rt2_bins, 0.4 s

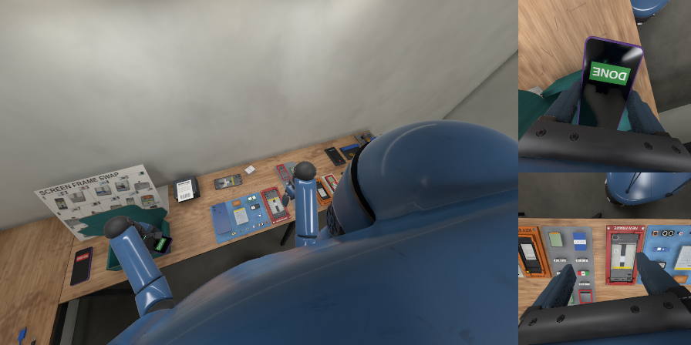R 305 -345 166, 0 0 -100, 0 100 0, 94. L 465 285 97, 0 0 -100, -72 70 0, 72. Base. Camera 92 -35 898, 48 -28 -83, -50 -87 0

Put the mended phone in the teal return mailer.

0 128 128 128 128 128 128 0 142 150 129 128 129 183 88 128 128 128
